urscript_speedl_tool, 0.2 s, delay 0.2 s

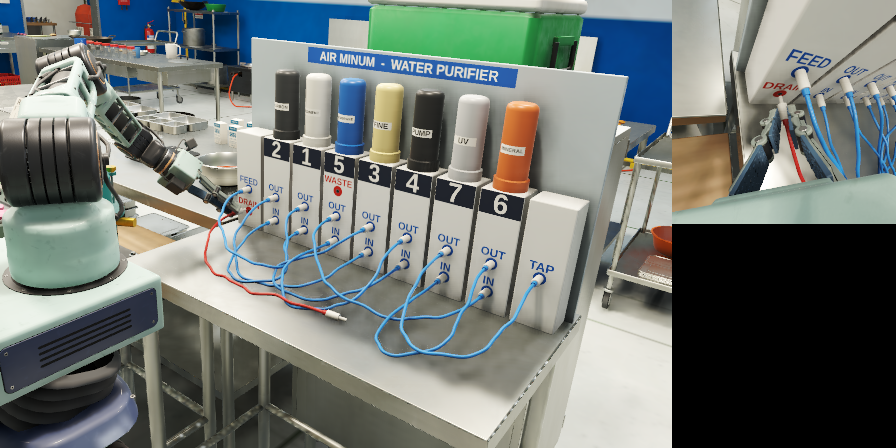R -244 499 1379, 76 62 19, 63 -62 -48, 13. Base. Camera 563, 2 36 93, 100 -5 0

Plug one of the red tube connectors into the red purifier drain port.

speedl(in_tool([0.003, -0.001, 0.021, 0.00, 0.00, 0.00]), a=5)
rq_move(255)
set_base([0.000, 0.000, 0.00])
